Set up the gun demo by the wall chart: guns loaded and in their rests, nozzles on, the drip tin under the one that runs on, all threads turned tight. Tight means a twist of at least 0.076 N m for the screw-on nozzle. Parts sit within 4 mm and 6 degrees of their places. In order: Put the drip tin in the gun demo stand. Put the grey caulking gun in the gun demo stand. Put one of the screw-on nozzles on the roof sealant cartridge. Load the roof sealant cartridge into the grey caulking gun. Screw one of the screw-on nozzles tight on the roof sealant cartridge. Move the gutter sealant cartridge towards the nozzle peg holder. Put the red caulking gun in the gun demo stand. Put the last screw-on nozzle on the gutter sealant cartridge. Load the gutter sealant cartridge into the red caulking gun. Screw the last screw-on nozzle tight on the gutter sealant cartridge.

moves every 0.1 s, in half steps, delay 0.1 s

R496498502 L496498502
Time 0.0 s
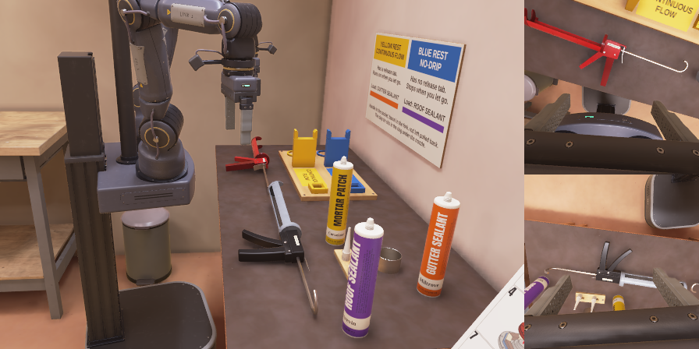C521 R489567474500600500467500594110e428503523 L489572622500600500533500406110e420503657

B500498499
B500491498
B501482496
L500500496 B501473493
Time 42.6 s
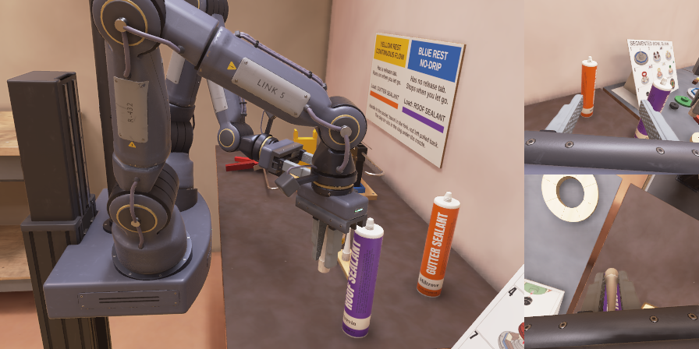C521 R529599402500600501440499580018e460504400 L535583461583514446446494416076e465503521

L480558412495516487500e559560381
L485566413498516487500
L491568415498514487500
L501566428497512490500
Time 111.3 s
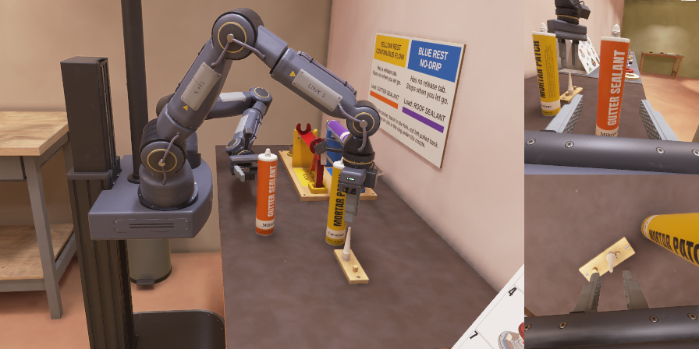C521 R555613471500600501540499592030e488514482 L501610525529500404404500471076e497584654

R497540499 L511498456
R499550498 L516498447500498500500
R500556500 L513498446
R498556501 L511498454
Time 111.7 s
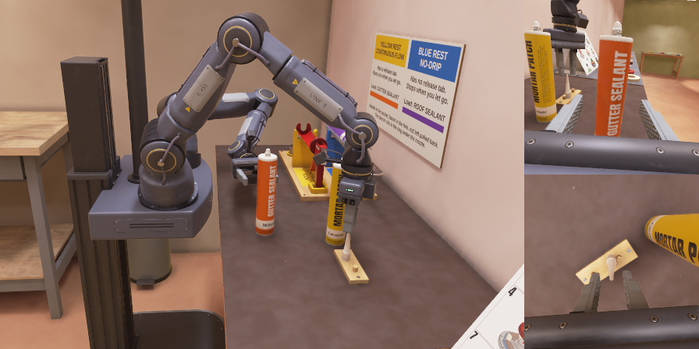C521 R555622471500600501539499592030e493518482 L504611515529500404404500471076e505583641

R496548502 L508498467
R498540501 L505498475
R498532501 L503500483
R499524503 L501500488
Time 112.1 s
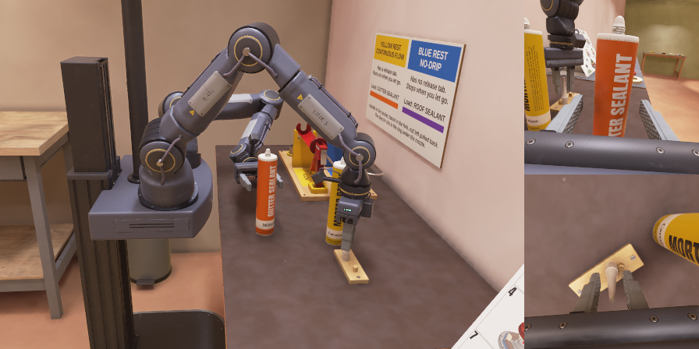C521 R555632471500600501539499592030e497522482 L506610508529500404404500471076e508583634

R496516502
R498508501
L498498501
hold
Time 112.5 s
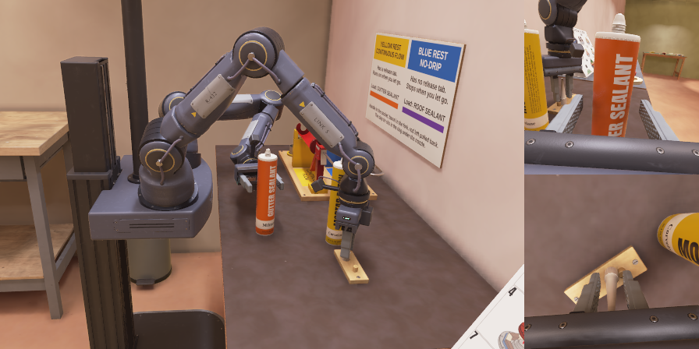C521 R555636471500600501539499592030e498523482 L507611507529500404404500471076e509583633

R498498501498500501485 L498498501500500500466
hold
hold
hold
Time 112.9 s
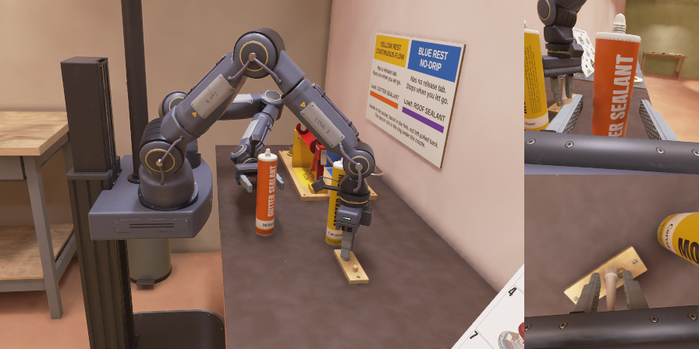C521 R555636471500600500539500592023e499523482 L507610507529500404404500471075e509582633

hold
hold
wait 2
L496498502499500498493
L496498502499500498504
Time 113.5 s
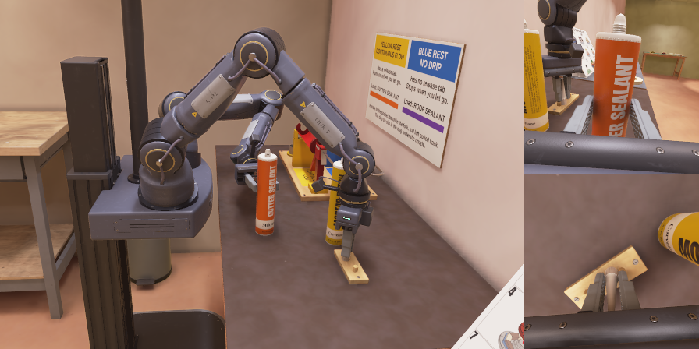C521 R555636471500600500539500592018e499523482 L507610507529500404404500471048e509582633

hold
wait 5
R498492501
R498482501
R498470501
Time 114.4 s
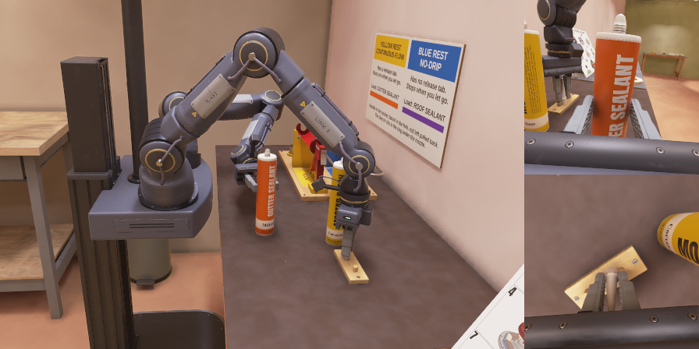C521 R555634471500600500539500592018e498523482 L507610507529500404404500471048e509583633

R498458501
R496440502
R496422502
R494406505503496501500
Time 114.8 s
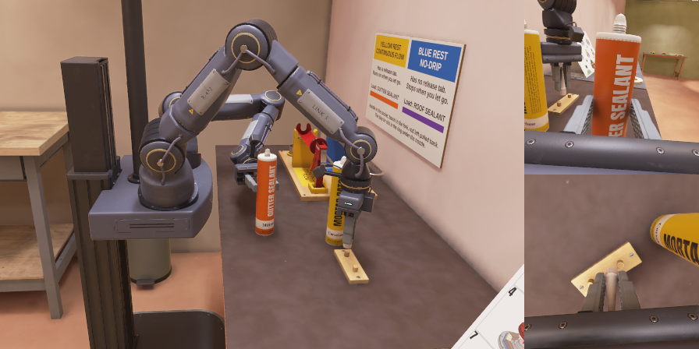C521 R555625471500600500539500592018e494519482 L507610507529500404404500471048e509583633

R491396509504492503500
R488394513504490504500
R488394515506488504500
R484392517506486504500
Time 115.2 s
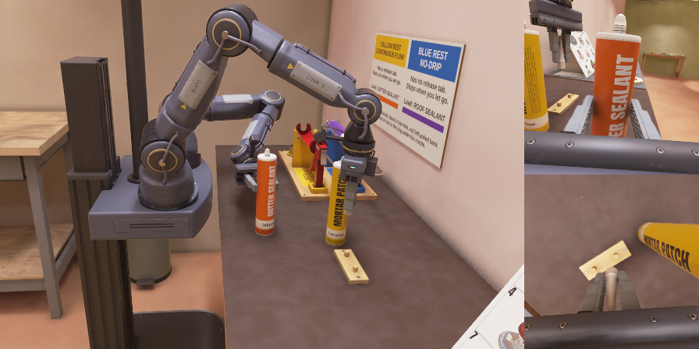C521 R553601473498600503532498595018e483511481 L507610507529500404404500471048e509583633

R479390520506484504500
R473394522507482505500
R471398526509480504500
R464402531508476503500
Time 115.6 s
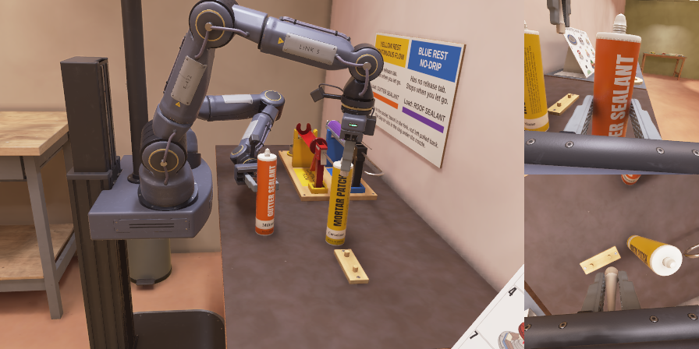C521 R549581477495600507522494597018e476508481 L507610507529500404404500471048e509583633

R459408534507472501500
R455418539507468501500
R451430540506468499500
R446446543505466497500
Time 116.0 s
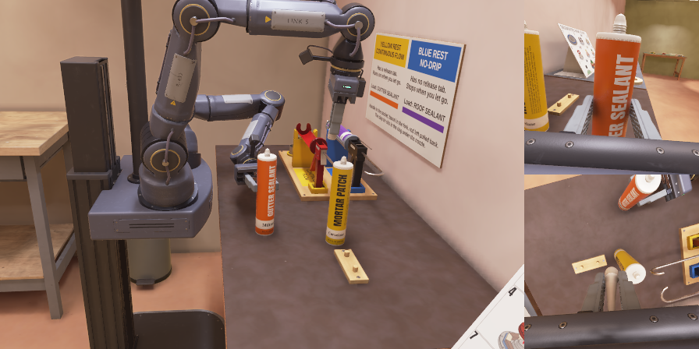C521 R541563484492599511501489599018e468505480 L507610507529500404404500471048e509583633

R443460542504464498500
R444476540503462496500
R446488540502464495500
R444500540499464494500
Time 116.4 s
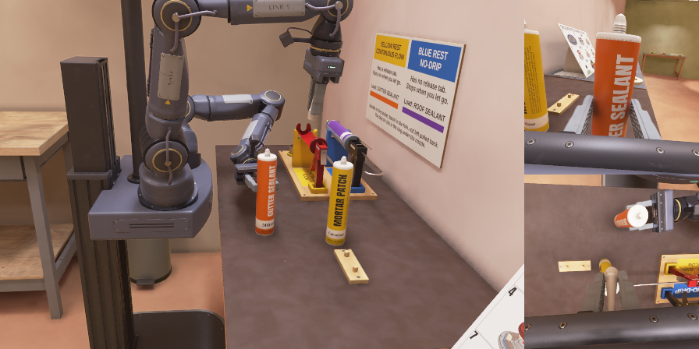C521 R528556494492599511472487595018e455503477 L507610507529500404404500471048e509583633

R446510539497464495500
R446520536496464493500
R448528535496464493500
R449536532495464494500
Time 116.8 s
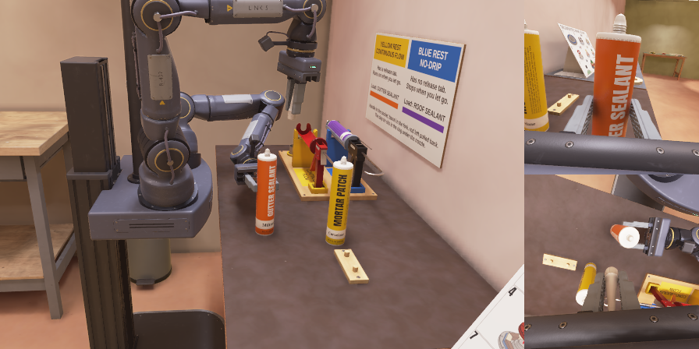C521 R519559500495600507450491586018e448503474 L507610507529500404404500471048e509583633

R451544532494464492500
R458548528494468492500
R463548523495474494500
R474544515496482496500
